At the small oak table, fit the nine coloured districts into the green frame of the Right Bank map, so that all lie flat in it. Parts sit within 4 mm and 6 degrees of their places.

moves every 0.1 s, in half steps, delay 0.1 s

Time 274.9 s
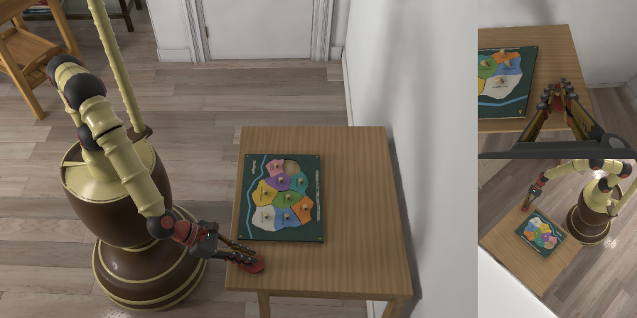C550 R484801409580560495493500400013e377704484

R500478502
R498460500
R498450500
R498452500
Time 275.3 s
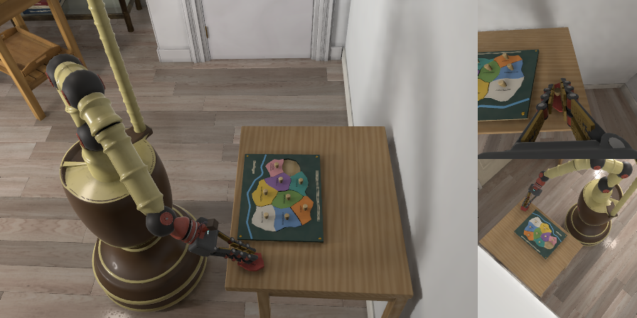C550 R484794409580560495493500400013e376701486

R498462502
R498478502
hold
hold
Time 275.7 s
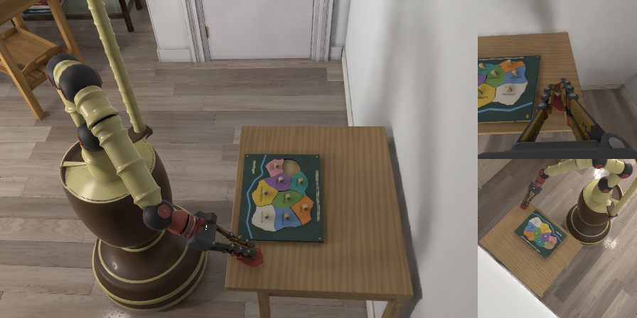C550 R484790409580560495493500400013e376699487

hold
R503496508500504500500
R507496521500508500500
R513496540500516500500
